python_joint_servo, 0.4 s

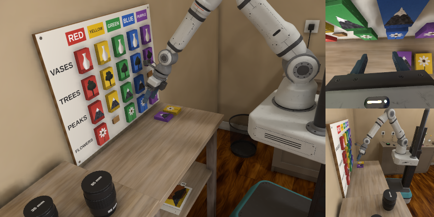R joints -27 35 108 17 9 -2, 611 291 910, 41 26 -88, 27 -95 -16, 63. Torso joints 500. Camera -200 1028 1436, 62 -63 -47, -74 -66 -9
arm.servo_j([-0.469, 0.612, 1.877, 0.291, 0.158, -0.041])
arm.gripper.move(0.063)
torso.move(0.500)

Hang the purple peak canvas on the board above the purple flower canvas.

arm.servo_j([-0.387, 0.743, 1.709, 0.101, 0.504, 0.111])
